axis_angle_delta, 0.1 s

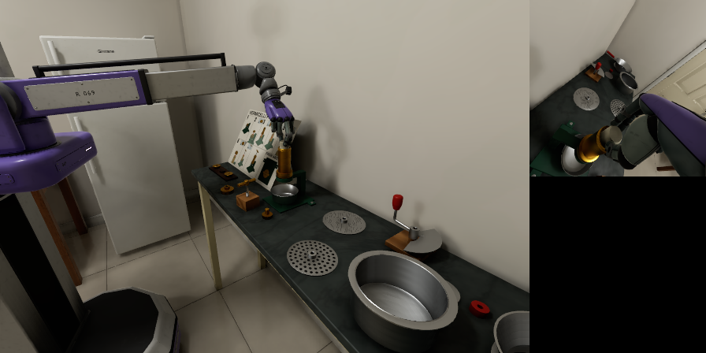R 806 -32 232, 1 0 -100, 23 -97 0, 24, tips 15 27 122, 24 66 123, 6 66 123, -8 28 64, -17 31 56. Base. Camera 594 -784 447, 17 90 -40, 98 -20 -3

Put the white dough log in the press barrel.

position: 0.0 0.0 -0.5; gripper: 0.9; thumb: 0.1 1.1 -0.3; index: -0.1 -0.6 -0.1; middle: 0.0 -0.6 -0.2; ring: 0.0 0.0 -0.2; little: 0.1 0.0 0.1
base: 0.0 0.0 0.0
